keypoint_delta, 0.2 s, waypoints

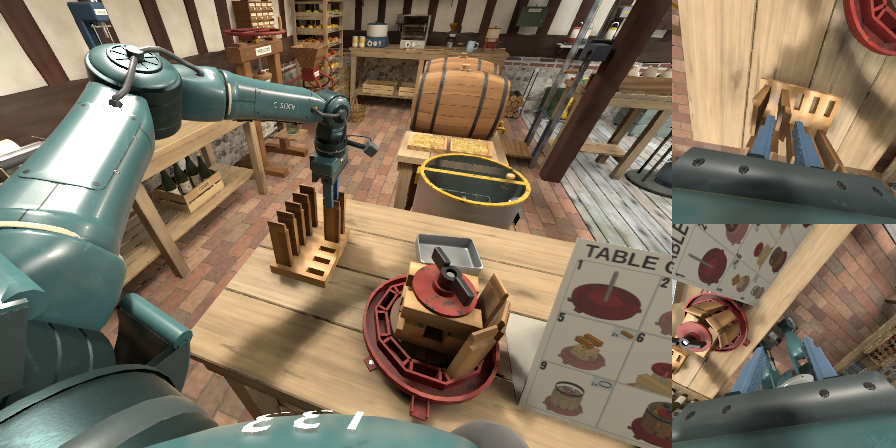R 347 162 31, 1 100 -1, 56 -1 -83, 52. L -11 363 526, 0 100 0, -33 0 -94, 26. Base. Head 29 40. Camera 531, 0 64 76, 100 0 0

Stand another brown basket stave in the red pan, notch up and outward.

R500500500 L500512500500500500500500500 B500500500
